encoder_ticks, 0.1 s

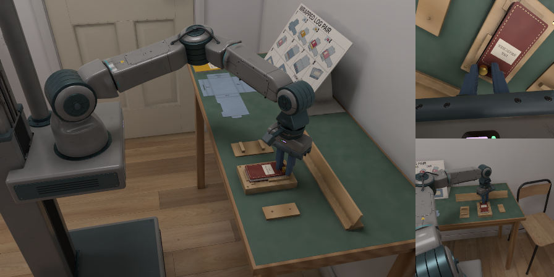R joints -20 78 -84 86 -102 -85 81, 607 -208 49, 1 0 -100, -56 83 0, 21. Torso joints 474. Base. Camera 252 -886 715, 16 78 -61, 98 -20 0
1820,2941,1093,3028,893,1085,2968,21,474,0,0,2048

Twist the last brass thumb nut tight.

1821,2931,1104,3027,880,1094,2647,21,474,0,0,2048
